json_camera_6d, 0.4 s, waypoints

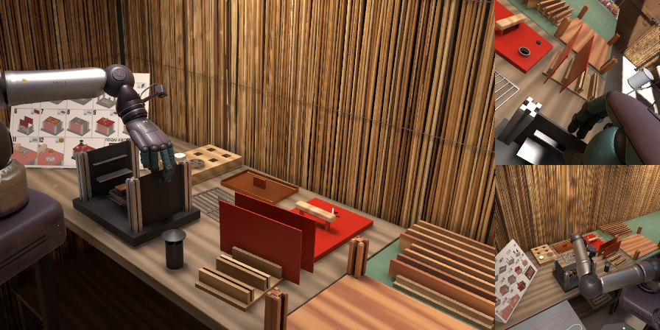R -203 23 1243, 1 93 36, 72 24 -65, 20, tips 15 29 124, 24 64 126, 6 64 126, -10 41 65, -22 40 58. Base. Camera 654, 2 -92 -39
{"arm": {"position": [-0.203, 0.023, 1.243], "rotation": [0.691, -0.272, 0.669, 0.723, 0.243, -0.647], "gripper": 0.020, "thumb": [0.015, 0.029, 0.124], "index": [0.024, 0.064, 0.126], "middle": [0.006, 0.064, 0.126], "ring": [-0.010, 0.041, 0.065], "little": [-0.022, 0.040, 0.058]}, "base": [0.000, 0.000, 0.000]}

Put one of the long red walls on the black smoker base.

{"arm": {"position": [-0.196, -0.001, 1.230], "rotation": [0.652, -0.286, 0.702, 0.758, 0.227, -0.612], "gripper": 0.020, "thumb": [0.015, 0.029, 0.124], "index": [0.023, 0.064, 0.126], "middle": [0.006, 0.064, 0.126], "ring": [-0.010, 0.040, 0.066], "little": [-0.021, 0.039, 0.060]}, "base": [0.000, 0.000, 0.000]}
